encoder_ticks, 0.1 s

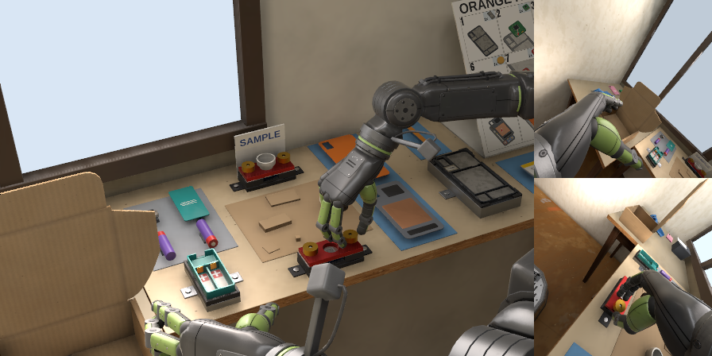R joints 88 33 -85 93 102 -60 -22, 482 -27 46, -2 -1 -100, 19 98 -2, 29, tips 16 25 124, 24 69 126, 6 69 125, -10 40 64, -21 38 58. L joints -18 53 94 142 89 -90 88, 275 405 289, 76 -53 -38, -60 -79 -9, 96, tips 15 12 123, 21 -106 124, 4 -106 125, -13 -107 122, -28 -104 102. Torso joints 273. Base. Camera -271 795 900, 63 -54 -56, -67 -74 -4
3054,2421,1079,3104,3213,1361,1802,29,16,25,124,24,69,126,6,69,125,-10,40,64,-21,38,58,1840,2654,3119,3662,3061,1027,3044,96,15,12,123,21,-106,124,4,-106,125,-13,-107,122,-28,-104,102,273,0,0,2048

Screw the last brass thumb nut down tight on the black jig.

3004,2342,1163,2948,3329,1174,1436,26,15,27,124,24,65,126,6,66,125,-10,40,66,-21,39,59,1841,2659,3120,3660,3062,1025,3046,96,15,12,123,21,-106,124,4,-106,125,-13,-107,122,-28,-104,102,271,0,0,2048
